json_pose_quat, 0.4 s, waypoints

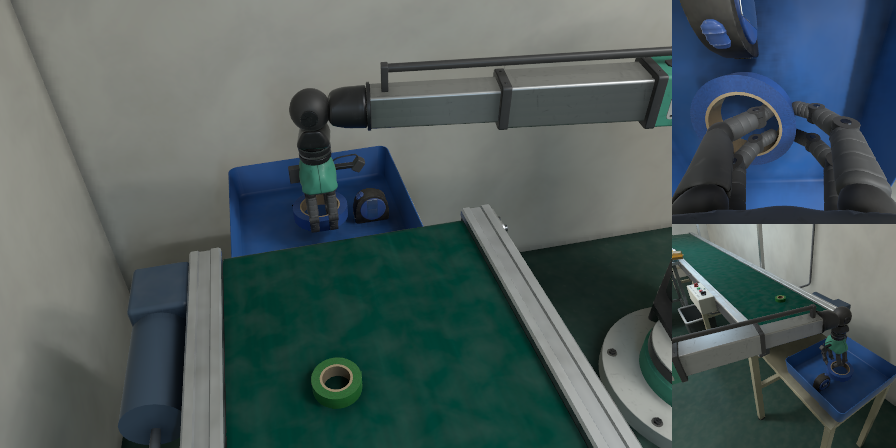R 557 -741 630, 0 0 -100, 71 70 0, 13, tips 18 -14 145, 18 15 145, -18 15 145, -18 -15 146. Camera 1265 -134 1353, -61 -49 -62, -58 81 -7
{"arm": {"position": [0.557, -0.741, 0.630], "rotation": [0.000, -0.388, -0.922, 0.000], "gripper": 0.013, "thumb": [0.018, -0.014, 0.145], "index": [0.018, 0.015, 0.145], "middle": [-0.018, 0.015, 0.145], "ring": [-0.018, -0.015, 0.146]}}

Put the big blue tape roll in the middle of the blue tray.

{"arm": {"position": [0.557, -0.741, 0.600], "rotation": [0.001, -0.387, -0.922, 0.000], "gripper": 0.000, "thumb": [0.019, 0.007, 0.134], "index": [0.018, -0.017, 0.128], "middle": [-0.018, -0.015, 0.128], "ring": [-0.018, 0.018, 0.127]}}
